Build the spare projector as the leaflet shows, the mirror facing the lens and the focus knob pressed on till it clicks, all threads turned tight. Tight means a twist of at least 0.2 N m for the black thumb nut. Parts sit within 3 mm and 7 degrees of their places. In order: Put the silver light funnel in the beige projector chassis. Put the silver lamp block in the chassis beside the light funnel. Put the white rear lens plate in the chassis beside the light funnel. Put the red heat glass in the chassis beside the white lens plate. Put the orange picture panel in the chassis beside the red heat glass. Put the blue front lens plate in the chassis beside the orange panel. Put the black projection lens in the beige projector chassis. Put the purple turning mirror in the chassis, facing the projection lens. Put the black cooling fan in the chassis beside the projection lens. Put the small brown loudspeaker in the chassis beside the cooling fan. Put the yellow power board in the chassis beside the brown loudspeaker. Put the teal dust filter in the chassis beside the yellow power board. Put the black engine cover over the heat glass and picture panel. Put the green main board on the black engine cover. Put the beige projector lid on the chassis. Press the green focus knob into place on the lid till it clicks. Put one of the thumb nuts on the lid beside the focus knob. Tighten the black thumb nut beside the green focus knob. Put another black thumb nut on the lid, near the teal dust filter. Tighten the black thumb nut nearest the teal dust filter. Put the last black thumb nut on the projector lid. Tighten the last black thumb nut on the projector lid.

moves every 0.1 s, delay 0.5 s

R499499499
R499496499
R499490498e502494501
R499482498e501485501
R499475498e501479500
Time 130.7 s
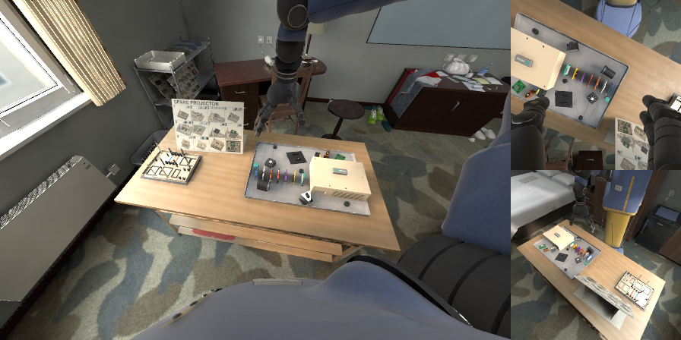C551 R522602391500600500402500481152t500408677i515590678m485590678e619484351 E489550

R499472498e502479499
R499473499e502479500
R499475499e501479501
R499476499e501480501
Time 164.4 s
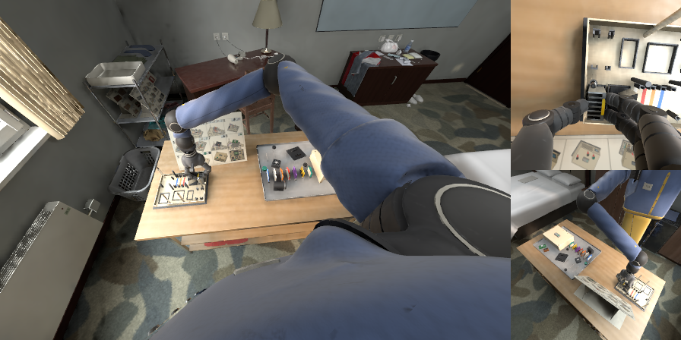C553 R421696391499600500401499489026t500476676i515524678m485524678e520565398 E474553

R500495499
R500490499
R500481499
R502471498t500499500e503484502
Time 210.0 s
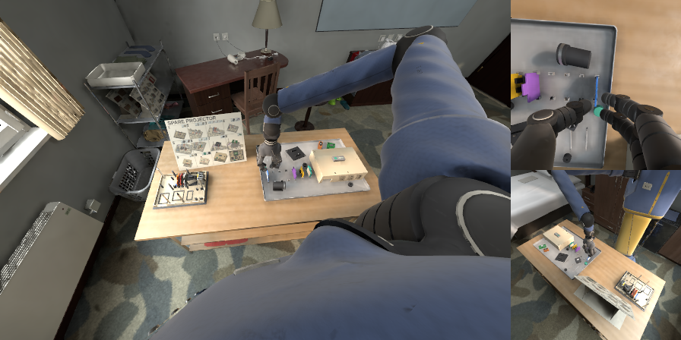C553 R517687396500600500401500489016t500480676i515518678m485518678e609547387 E474553

hold
hold
hold
hold
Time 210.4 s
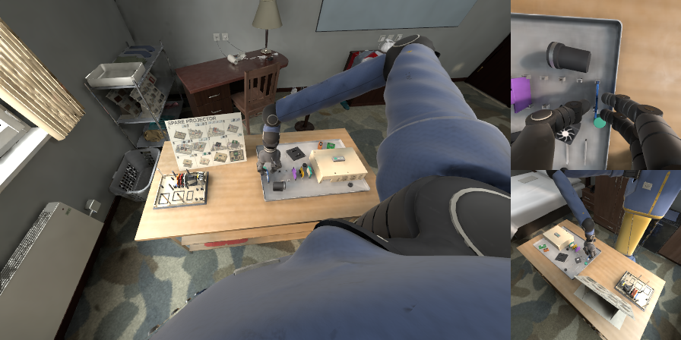C553 R517695395501600500401501489016t500480676i515518678m485518678e607552388 E474553

Rt500504500i500496500m500495500
hold
Ri500496500m500495500
Rt500504500i500496500m500495500
Rt500504500i500496500m500495500
Rt500504500i500496500m500495500
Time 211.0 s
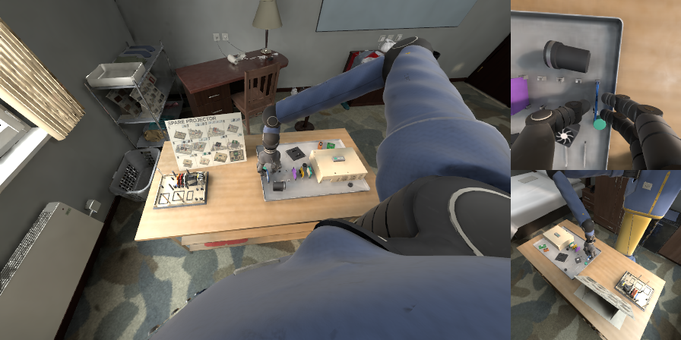C553 R517696395500600500401500489016t500480676i515518678m485518678e607552388 E474553

Rt500504500i500495500m500495500
Rt500499500i500495500m500499499
Rt500501500i500499500m500498499
Rt500505498i500498499m500495498
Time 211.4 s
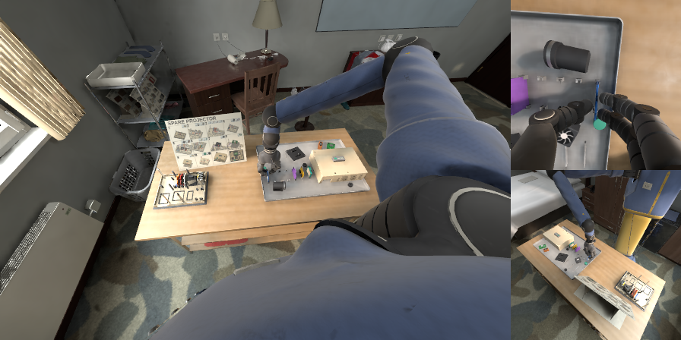C553 R517696395500600500401500489007t500484676i515514678m485513678e607552388 E474553

Rt500511496i500496497m500492497
Rt500512494i500493496m500490496
R500495498t500511495
R500489498t500511495i500492497m500490496
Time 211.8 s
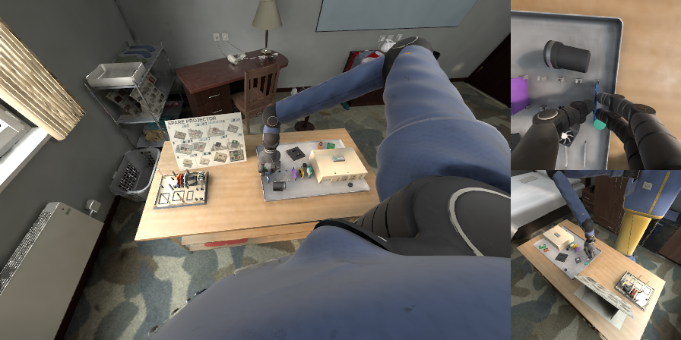C553 R517696395500600500401500489001t500486677i515510678m485510679e607552388 E474553

R498480499
R496471498
R487470497e495485502
R472476497e477486510
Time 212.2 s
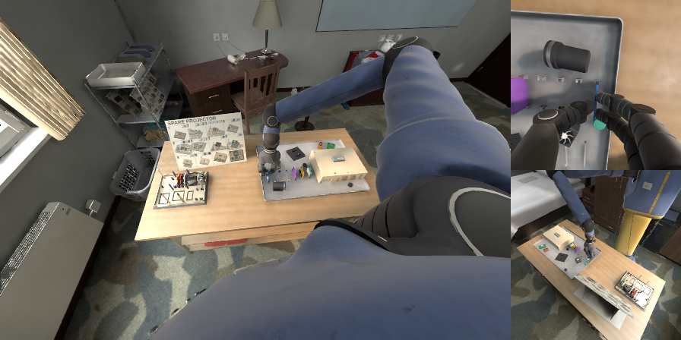C553 R517696395500600500401500489000t500488676i515510677m485509678e608552388 E474553

R455482496e460492517
R441484496500500500500e449494519
R434486494e445496519
R434484494e442495517
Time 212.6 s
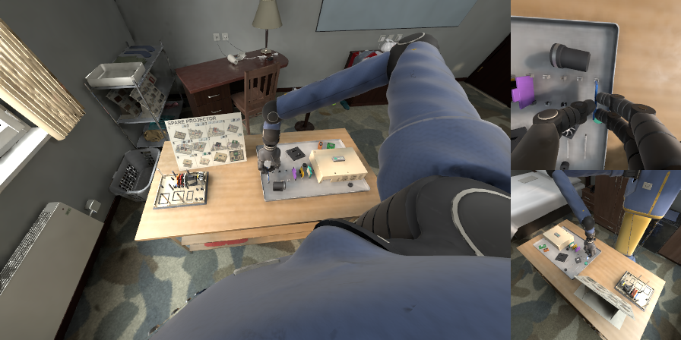C553 R516689395500600500401500489000t500488676i515510678m485509678e609549387 E474553

R434481494500500501500e442493513
R434485493e443495511
R434484494500500501500e443499508
R432482495e442495506
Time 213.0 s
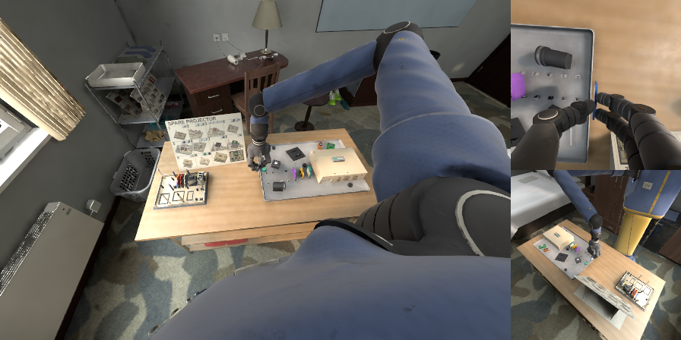C553 R496679394500600501401500489000t500488676i515510678m485509678e588542395 E474553

R433485494500500501500e440498502
R433484494e443497500
R434483494e442496497
R434483494e442497495
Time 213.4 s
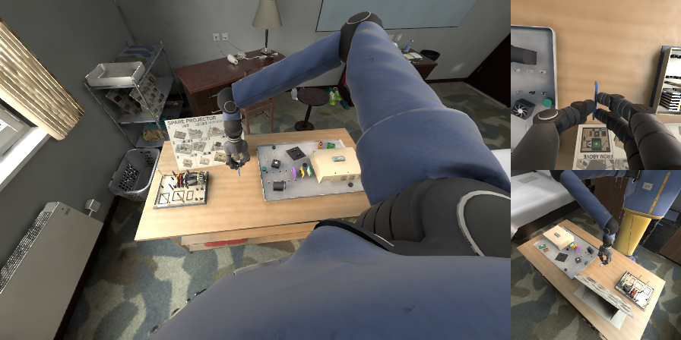C553 R473674392500600500401500489000t500488676i515510678m485509678e569541399 E474553

R433484493501500502500e443498492
R433484494e445498490
R434484494e443498487
R434484494500500501500e442498484
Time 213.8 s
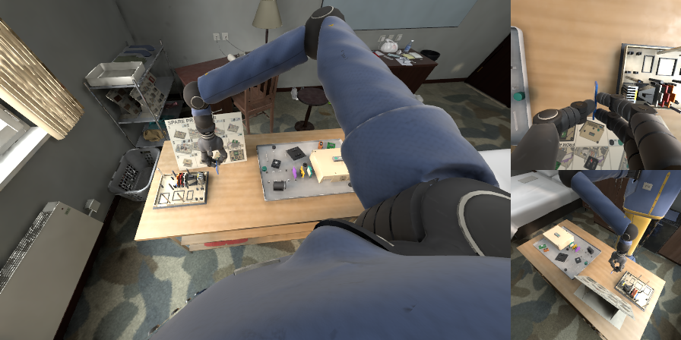C553 R442667391499600500401499489000t500488676i515510678m485509678e538538400 E474553

R438489494e446502483
R444498495e449507482
R458513496e462514486
R476530497e475523491
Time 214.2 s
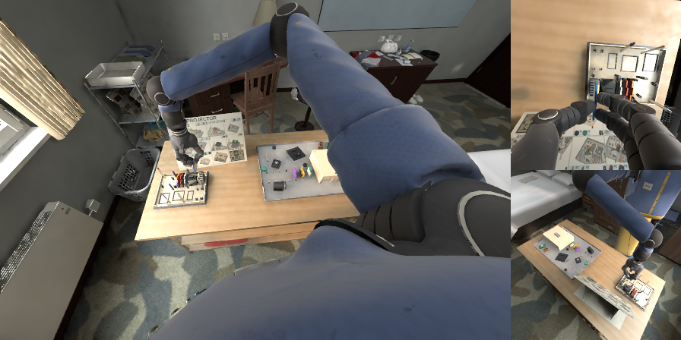C553 R418662389498600500401498489000t500488676i515510678m485509678e520537398 E474553

R491542499e488531497
R499546500e492533498
R501542499e494531499
R501536498e495526498
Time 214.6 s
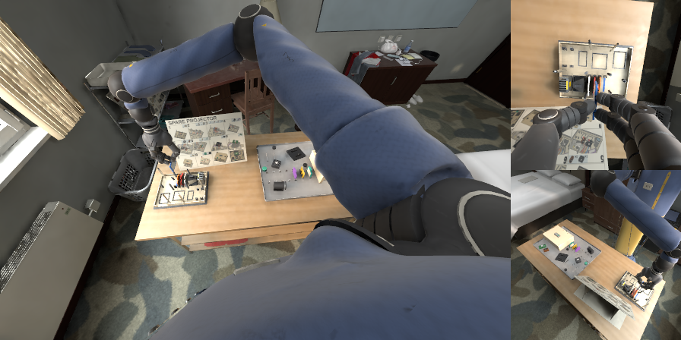C553 R392658388498600499401498489000t500488676i515510678m485509678e497537391 E474553

R501528498e497521498
R500517499e498512498
R500508499e498509499
Re500506499
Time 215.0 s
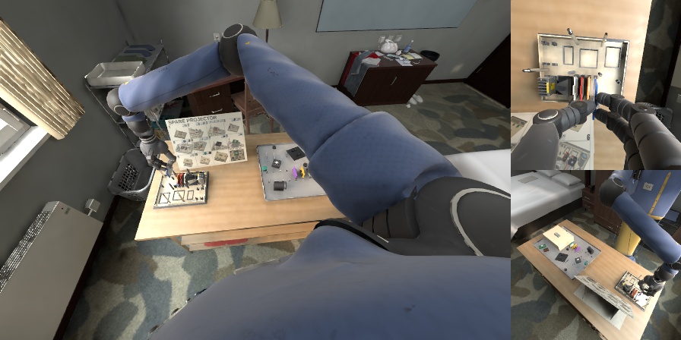C553 R386676388497600499401497489000t500488676i515510678m485509678e488550388 E474553

R500500499
hold
hold
hold
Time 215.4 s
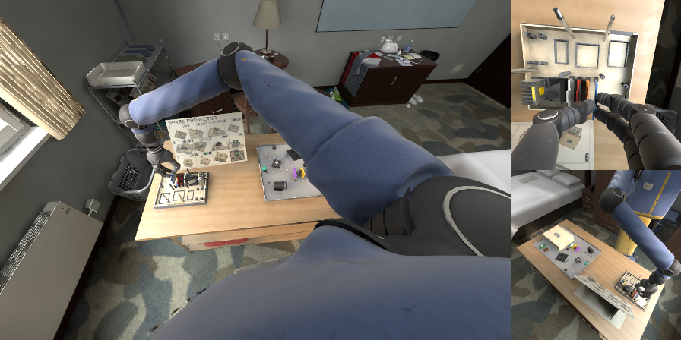C553 R386686387497600500401497490000t500488676i515510678m485509678e487555387 E474553

hold
hold
R500499498500500501500
R500499498500499502500
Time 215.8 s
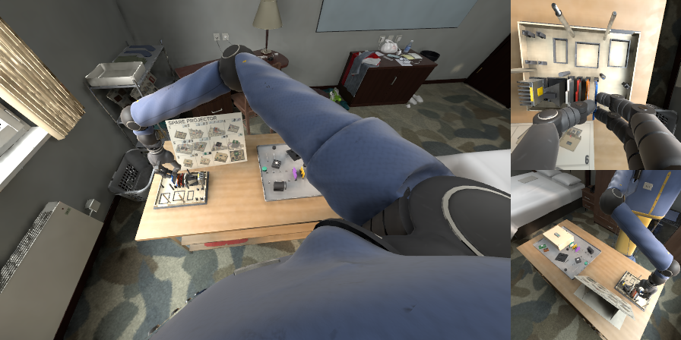C553 R386687388497600500401497489000t500488676i515510678m485509678e487556387 E474553

R500500499501498503500
R499500499501498503500
R499502498500498502500
R499504498
R499505499
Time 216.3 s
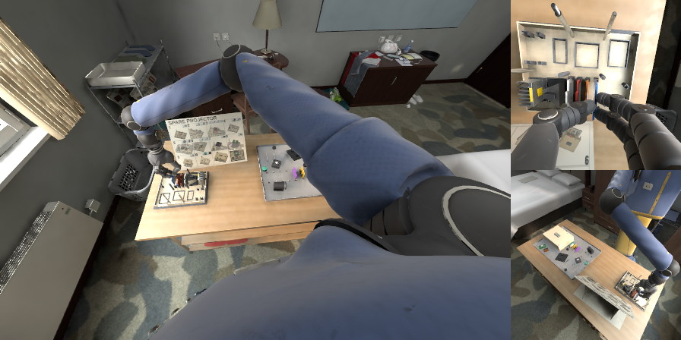C553 R386687387496600500401496489000t500488676i515510678m485509678e488556388 E474553

R499505499
hold
hold
hold
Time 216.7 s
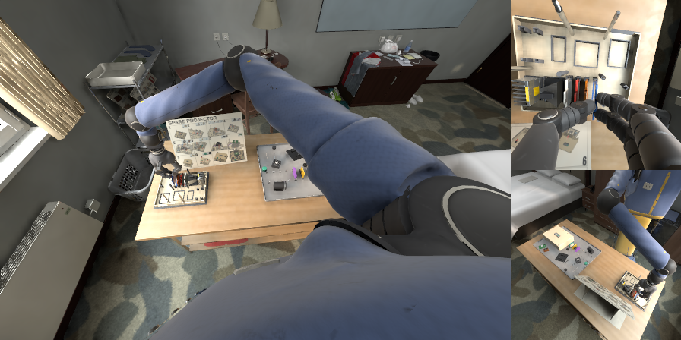C553 R386688387493600500401493486000t500488676i515510678m485509678e490556389 E474553

hold
hold
R499503499500500499500
R498506498501500498500
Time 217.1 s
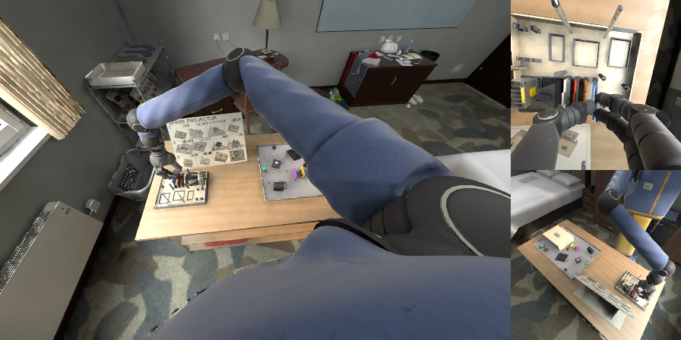C553 R385690388493600500401493486000t500488676i515510678m485509678e490558388 E474553

R498507498501500497500t500510496i500491496
R498506498501500497500
hold
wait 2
R500499499
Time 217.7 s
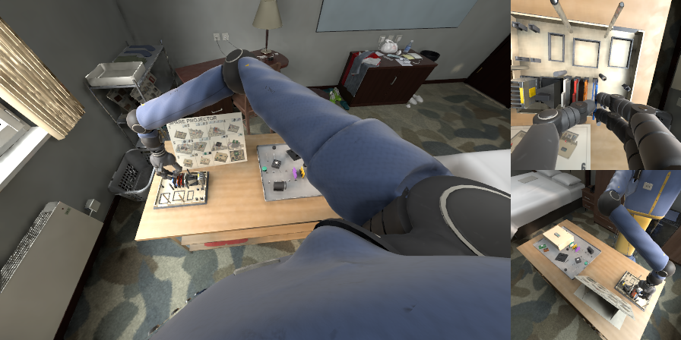C553 R385692387494600501401494486000t500488676i515510678m485509678e487559387 E474553

hold
hold
Rt500501500i500504500m500504500
Rt500501500
